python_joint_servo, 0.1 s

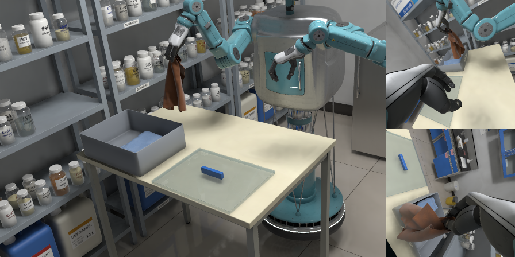R joints 83 -19 15 87 -44 -115 -50, 578 -259 408, 0 -48 -88, 97 21 -11, 0, tips 15 44 122, 20 55 125, 4 53 123. L joints 91 60 -60 116 106 -71 11, 428 161 333, -15 -22 -96, -63 77 -8, 31, tips 15 -24 125, 21 -70 126, 4 -70 126. Torso joints 301. Base. Camera 1858 994 953, -66 -61 -44, -63 76 -12
right.servo_j([1.452, -0.333, 0.255, 1.517, -0.761, -2.010, -0.873])
right.gripper.move(0.000)
right.move_thumb(0.015, 0.044, 0.122)
right.move_index(0.020, 0.055, 0.125)
right.move_middle(0.004, 0.053, 0.123)
left.servo_j([1.585, 1.047, -1.039, 2.020, 1.857, -1.235, 0.191])
left.gripper.move(0.031)
left.move_thumb(0.015, -0.024, 0.125)
left.move_index(0.021, -0.070, 0.126)
left.move_middle(0.004, -0.070, 0.126)
torso.move(0.301)
base.move(0.000, 0.000, 0.000)

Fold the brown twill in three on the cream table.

right.servo_j([1.476, -0.408, 0.319, 1.549, -0.837, -2.014, -0.940])
right.move_thumb(0.019, 0.066, 0.111)
right.move_index(0.020, 0.037, 0.117)
right.move_middle(0.004, 0.046, 0.120)
left.servo_j([1.613, 1.029, -1.038, 1.996, 1.863, -1.243, 0.286])
left.gripper.move(0.032)
